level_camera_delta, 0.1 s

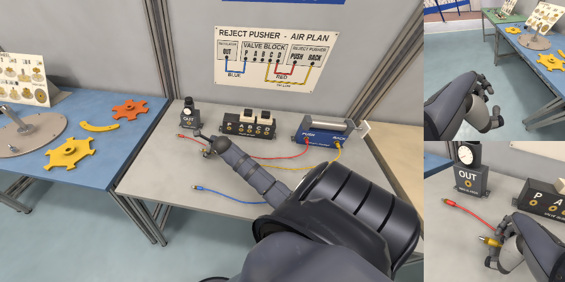R -26 629 556, -41 91 11, 27 0 96, 14, tips 17 26 106, 18 67 108, 6 43 75, -10 40 66, -21 39 60. L -545 397 -52, 19 81 56, 97 -8 -22, 14, tips 17 -26 107, 17 -68 108, 7 -43 74, -10 -40 66, -21 -39 60. Base. Head -42 45. Camera 635, 0 71 70, 100 0 0

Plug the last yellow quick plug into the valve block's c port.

R498507501500500500501t500499500i500500500m500500500r500500500l500500500 L500500500500500500501t500500500m500500500r500500500l500500500 B500500500 E501500
